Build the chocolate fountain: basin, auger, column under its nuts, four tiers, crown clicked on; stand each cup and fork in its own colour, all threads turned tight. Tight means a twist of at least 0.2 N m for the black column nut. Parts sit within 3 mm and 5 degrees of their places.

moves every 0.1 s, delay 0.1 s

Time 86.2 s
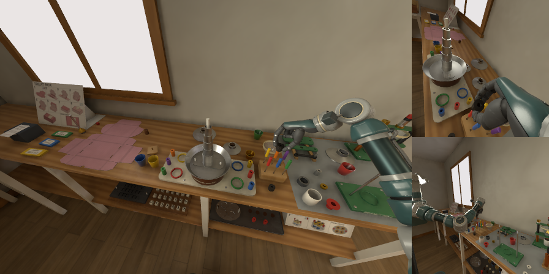C541 R568591345473595483448500586019t516529624i524564625m506564626r490542556l478541551e607578260

R446518505500506500500
R446518506500506500500t500512497i498492498m500493497r500501500
R446517506500506500500
R446517505501506500500
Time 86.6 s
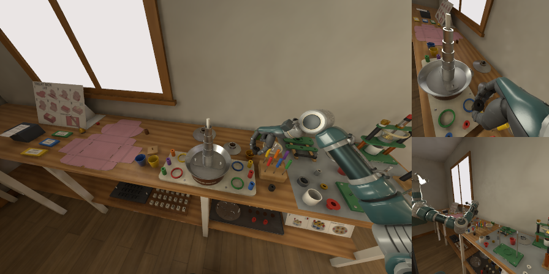C541 R546599348472595485456501590019t515529624i524564625m506564625r490542556l478541551e602584264

R446517505501506500500
R447517505500506500500e479510518
R451517505500506500500
R465519504
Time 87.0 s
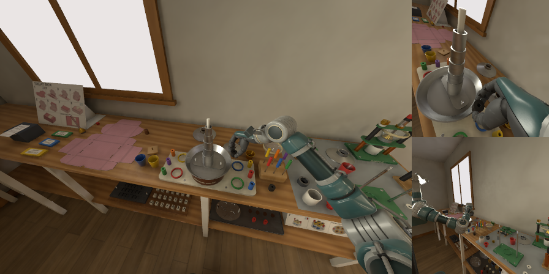C541 R525606351471595487464501593019t515529624i523563625m506563625r490543556l478541551e594589272

R480520501500502500500
R493515500
R498508499
hold
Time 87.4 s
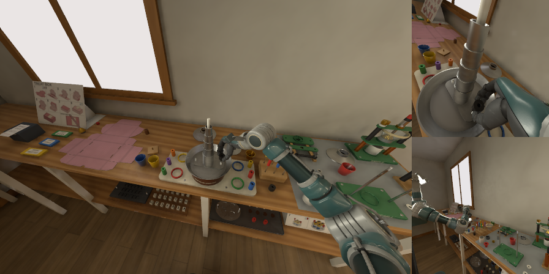C541 R515614352471595488467502595019t515529624i523563625m506563625r490543556l478541551e589593274

hold
hold
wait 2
R500499500
hold
